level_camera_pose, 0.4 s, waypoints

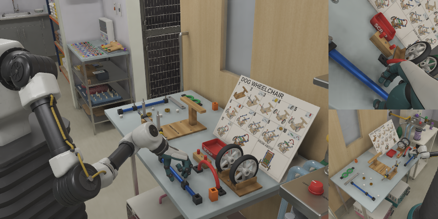R 17 713 951, 8 98 -17, 90 0 43, 35, tips 15 21 124, 24 72 125, 6 71 125, -10 40 67, -21 39 59. Base. Camera 734, -2 42 91, 100 5 0
R504678488508598483590500543035t500500500i500500500m500500500r500500500l500500500 B500500500

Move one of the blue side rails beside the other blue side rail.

R504679488508598483590500543027t500505500i500495500m500496500l500500499
